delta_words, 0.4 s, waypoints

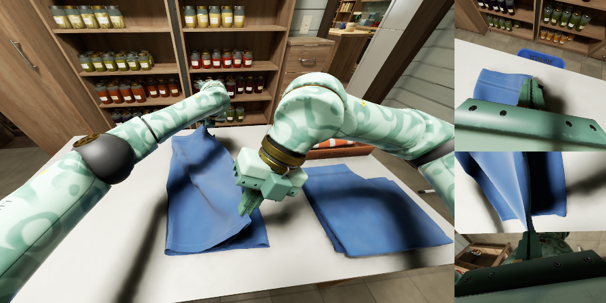R 37 289 144, -35 91 -21, 93 36 3, 3. L -88 339 536, -26 76 60, 96 14 23, 3. Base. Head -6 43. Camera 436, 0 68 73, 100 0 0

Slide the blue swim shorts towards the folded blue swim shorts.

R right 21 down 32 away 1 cw 1 tipleft 3 close 3 L right 12 down 19 away 3 ccw 1 tipleft 1 close 3 B500500500 E500500
